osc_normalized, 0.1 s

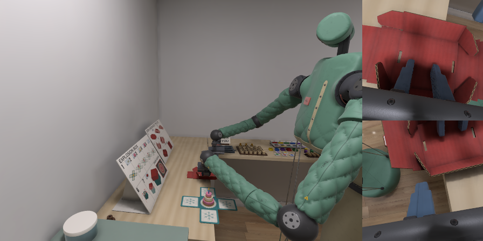R 582 -256 894, 0 47 -88, 100 1 0, 0. L 657 -147 868, 1 -58 -81, -100 -1 0, 30. Base. Camera 697 942 1457, 11 -97 -20, -99 -11 0

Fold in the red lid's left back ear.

[0.096, -0.014, -0.014, 0.000, 0.000, 0.000, 0.99, 0.000, 0.000, 0.000, 0.000, 0.000, 0.000, 0.45, 0.000, 0.000, 0.000]
